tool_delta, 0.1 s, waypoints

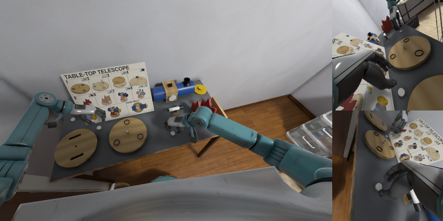R 42 605 274, 0 100 0, -91 0 42, 37, tips 15 21 124, 24 73 125, 6 73 125. L -367 564 310, 11 99 -7, -90 7 -44, 37, tips 15 -21 124, 24 -72 125, 7 -73 125. Base. Camera 654, 0 83 56, 100 0 0

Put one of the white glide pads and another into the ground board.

R500500503500501501499t500500500i500499500m500499500 L483532539491489521501t500500500i500501500m500501500 B500500500
